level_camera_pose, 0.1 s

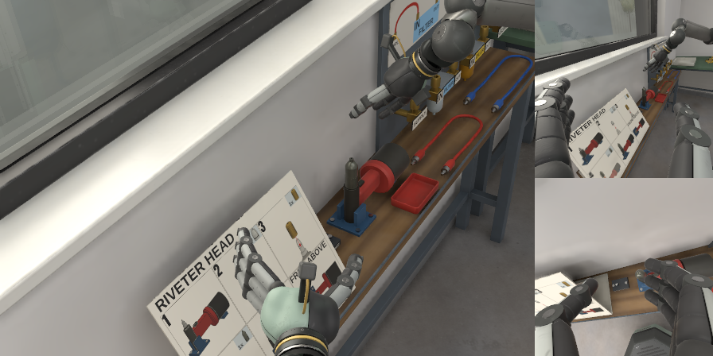R 149 793 1202, -61 75 27, 65 28 71, 60, tips 0 -43 145, 23 34 146, 0 34 146, -23 34 146. L -9 643 635, 1 7 100, 98 21 -2, 126, tips 0 76 145, 23 -74 147, 0 -74 147, -23 -74 147. Base. Camera 1127, -5 62 78, 100 8 0
R537698551439575527565528571060t500500500i500500500m500500500r500500500 L498661409501507600598521498126t500500500i500500500m500500500r500500500 B500500500

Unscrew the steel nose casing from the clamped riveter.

R537711552449580530576526560047t500510500i500496500m500496500r500496500
